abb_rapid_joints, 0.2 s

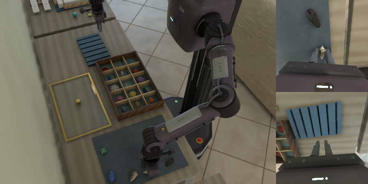R joints 99 80 -112 103 -77 -1 -67, 410 -422 132, 0 0 -100, 0 -100 0, 16. L joints 80 67 -110 76 -61 3 89, 456 474 24, 0 0 -100, 21 98 0, 25. Torso joints 797. Base. Camera 687 898 1198, -23 -57 -79, -93 37 0
T_ROB_R: MoveAbsJ [99.3,79.6,-112.1,103.2,-76.7,-1.3,-66.8], vmax, fine, tool0;
T_ROB_R: g_MoveTo 16.0;
T_ROB_L: MoveAbsJ [80.0,66.6,-109.7,76.5,-60.9,2.7,89.0], vmax, fine, tool0;
T_ROB_L: g_MoveTo 24.6;
Set_torso [797.0];
Set_base [0.0,0.0,0.0];

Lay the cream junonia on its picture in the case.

T_ROB_R: MoveAbsJ [99.3,79.6,-112.1,103.3,-76.7,-1.3,-66.8], vmax, fine, tool0;
T_ROB_L: MoveAbsJ [83.1,69.4,-108.0,80.3,-65.1,1.8,88.9], vmax, fine, tool0;
T_ROB_L: g_MoveTo 21.5;
Set_base [0.0,0.1,0.0];
